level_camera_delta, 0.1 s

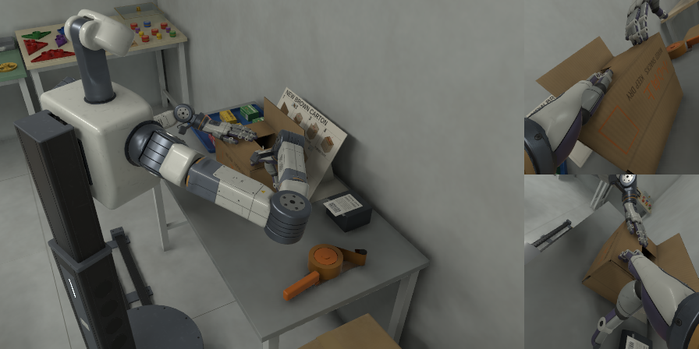R 17 936 1241, 0 100 1, -48 -1 88, 96, tips 15 -37 106, 21 130 107, 4 132 107, -12 131 104, -31 125 84. L -107 990 1488, 43 89 -14, -87 46 18, 30, tips 58 -103 74, 27 -143 97, 5 -154 102, -17 -145 97, -40 -123 85. Base. Camera 1154, 0 59 80, 100 0 0

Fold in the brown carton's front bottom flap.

R501503500499500500500t500500500i500500500m500498501l500500500 L499510500501500503496t501500500i501505505m499502501r500500500 B500500500
